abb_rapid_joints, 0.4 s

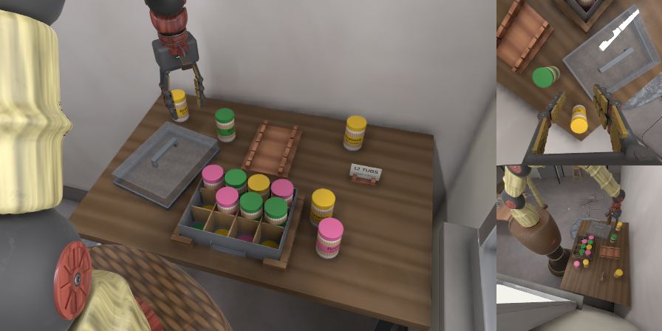R joints -38 44 30 65 0 42 -28, 577 426 123, 0 -1 -100, -91 41 0, 61. Torso joints 350. Base. Camera 46 -237 766, 52 45 -72, 63 -78 -4
MoveAbsJ [-38.0,43.8,29.8,64.6,-0.3,41.7,-27.5], vmax, fine, tool0;
g_MoveTo 61.4;
Set_torso [349.7];
Set_base [0.0,0.0,0.0];

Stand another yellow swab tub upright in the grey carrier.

MoveAbsJ [-40.6,58.0,20.8,48.5,-0.1,52.1,-25.1], vmax, fine, tool0;
Set_base [0.2,0.1,0.0];
